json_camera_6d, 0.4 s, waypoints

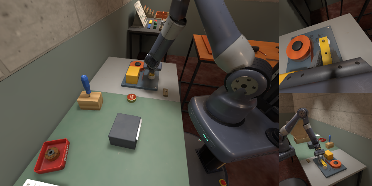R 93 -171 877, 11 0 99, 99 12 -10, 32. Base. Camera 534, 3 -73 -68
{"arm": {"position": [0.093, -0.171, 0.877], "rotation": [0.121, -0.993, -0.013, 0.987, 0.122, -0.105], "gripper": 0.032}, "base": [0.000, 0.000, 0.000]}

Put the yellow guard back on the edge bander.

{"arm": {"position": [0.092, -0.171, 0.878], "rotation": [0.121, -0.993, -0.013, 0.987, 0.122, -0.105], "gripper": 0.047}, "base": [0.000, 0.000, 0.000]}
